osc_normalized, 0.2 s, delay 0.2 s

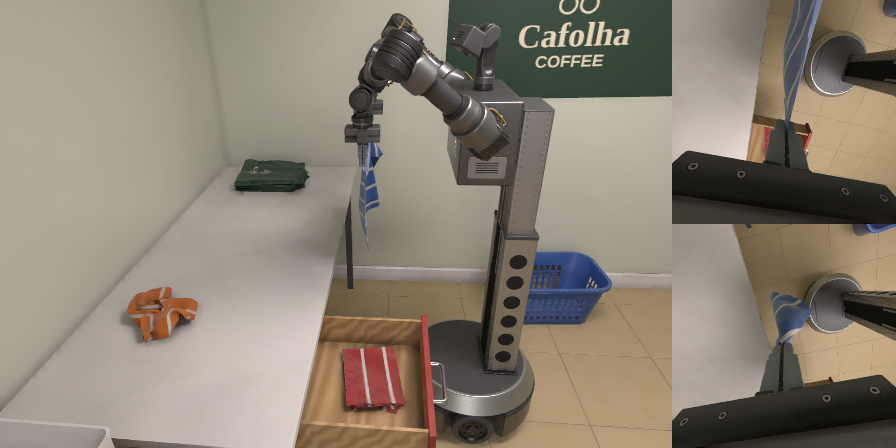R 436 -180 1201, 0 0 -100, -100 0 0, 2. L 435 163 1201, 0 -1 -100, -100 0 0, 2. Base. Camera 331 1598 1723, 12 -88 -46, -99 -12 -4

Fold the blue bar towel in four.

[-0.036, -0.014, -0.207, 0.000, 0.000, 0.000, 1.00, -0.019, 0.023, -0.210, 0.002, 0.000, -0.012, 0.97, 0.000, 0.000, 0.000]
